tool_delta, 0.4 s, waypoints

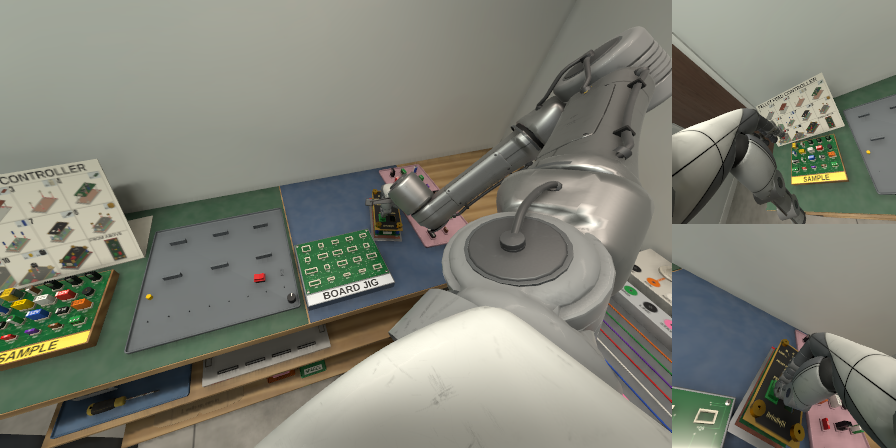R 155 566 554, -1 100 8, 5 -8 100, 0, tips 18 46 133, 19 55 135, 7 48 68, -11 47 60. L -601 225 113, 0 100 0, 63 0 -77, 104, tips 9 10 133, 25 -112 135, 6 -113 135, -11 -113 131. Base. Head -39 48. Camera 642, 0 74 67, 100 0 0

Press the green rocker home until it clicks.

R501503501501499500500t497484501i497516500m500497509r500497510 L504495500500500500500 B500500500 E501500
